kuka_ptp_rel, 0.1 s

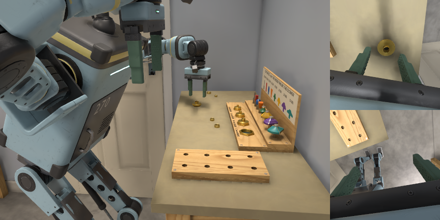R joints 152 59 -80 119 -54 114 -111, 348 -275 301, 1 0 -100, 0 -100 0, 110. L joints 119 89 -88 130 92 -92 -62, 354 403 60, 0 0 -100, -97 24 0, 57. Torso joints 386. Base. Camera 509 -751 396, -25 91 -33, 97 25 -4

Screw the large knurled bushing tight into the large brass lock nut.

R: PTP_REL {A1 0.04, A2 0.00, A3 0.02, A4 0.05, A5 0.05, A6 0.00, A7 0.07}
L: PTP_REL {A1 0.02, A2 0.07, A3 -0.01, A4 0.05, A5 0.00, A6 0.01, A7 -0.02}
